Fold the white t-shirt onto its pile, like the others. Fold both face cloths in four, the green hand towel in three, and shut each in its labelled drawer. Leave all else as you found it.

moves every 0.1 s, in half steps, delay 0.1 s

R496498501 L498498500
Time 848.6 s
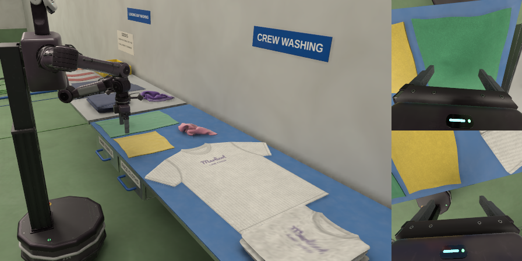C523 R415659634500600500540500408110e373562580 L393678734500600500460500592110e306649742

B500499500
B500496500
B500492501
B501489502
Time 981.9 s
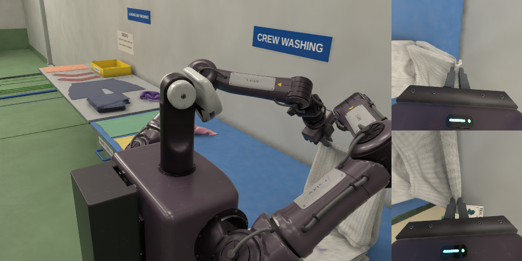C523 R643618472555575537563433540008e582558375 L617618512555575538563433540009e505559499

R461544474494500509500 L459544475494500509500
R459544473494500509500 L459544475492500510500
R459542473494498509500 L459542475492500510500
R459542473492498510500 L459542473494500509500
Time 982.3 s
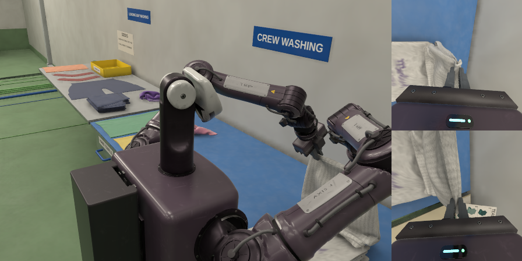C523 R633630466549581533568441544008e584560370 L608630506549581533568441544009e502561503

R459542473492500510500e504504497 L459542473494498511500e501504504
R459540473494500509500e504504497 L457542473492498512500
R459540473494500509500e506508497 L457540473492500510500
R459540473492500512500 L459540473494500509500
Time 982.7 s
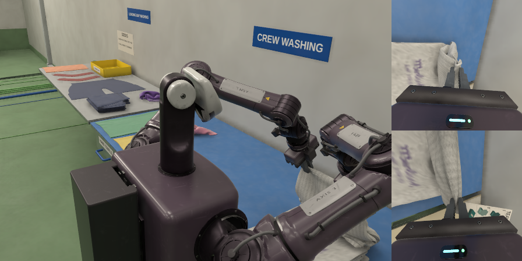C523 R624639460543585529572448547008e585561368 L599639500543586529572449547009e501562505

R459540473492500512500 L459540473492500512500
R457542473492500512500 L457542473492500514500
R456542471490500512500 L457542473492500514500
R458540471490500512500 L456540471490500512500
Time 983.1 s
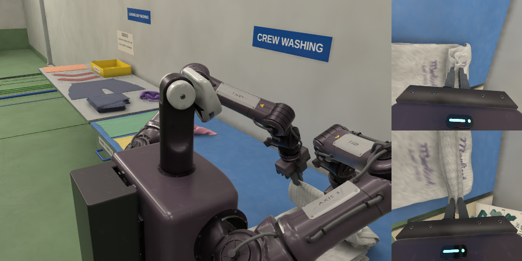C523 R616648456536590525575456549007e586563367 L591648495536590525575456549009e501564507

R456538471492500514500e506508501 L456538471490500512500e503510506
R454538472492500514500 L454538472492500512500
R454538472492500512500 L454536472492500512500
R456538471492500512500 L454536472492500514500
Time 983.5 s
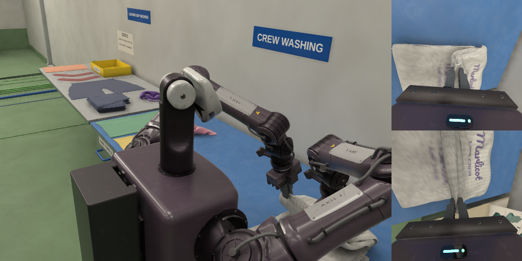C523 R607657449528594519579467551007e588565366 L581657489528594519579466551009e500566509

R456536469492500512500 L454536472492500514500
R454534468492500512500 L454534470492500512500
R452532470492500512500 L454532470492500512500e505510505
R452530470492500512500 L452532468492500512500
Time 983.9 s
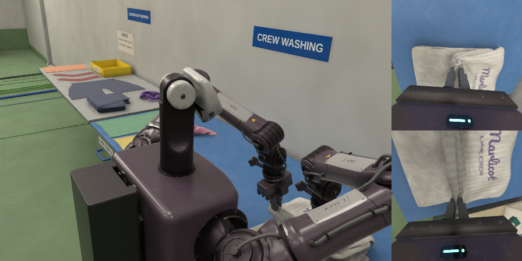C523 R597665443519597513581476553007e590568366 L571665482519597513581477553009e501569511

R452530468490500512500e505510505 L450532468492500512500
R451530466492500512500e505510503 L452530468492500512500
R454528468492500512500e506512501 L454526470492500512500
R463522474494500509500e505510503 L461520474494500509500
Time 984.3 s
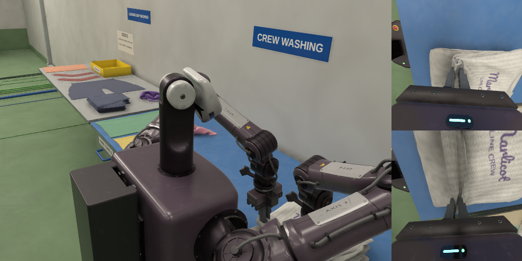C523 R586672436511599507583487554007e591570366 L561672476511599508583487554009e501572513

R475514482495500505500 L473514483495500507500
R486506490 L484506491497500505500
R493500497498500502500
hold
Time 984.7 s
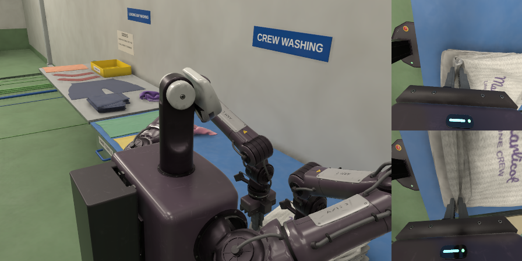C523 R581676432507600504584492554007e592571366 L555676472506600504584493554009e502573514

hold
hold
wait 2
R500500500
hold
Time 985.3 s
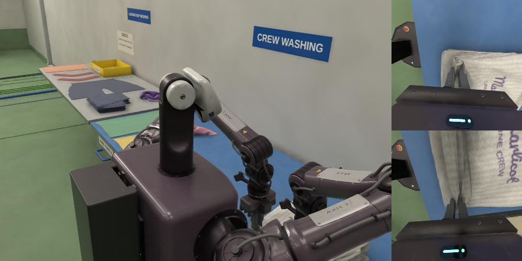C523 R581676432506600504584493554007e592571366 L555676472506600504584493554009e502573514

hold
hold
R493500497504500497500 L495500497502500498500
R491502495507500493500 L493502495505500493500
R489502494510500486500 L489504494510500488500
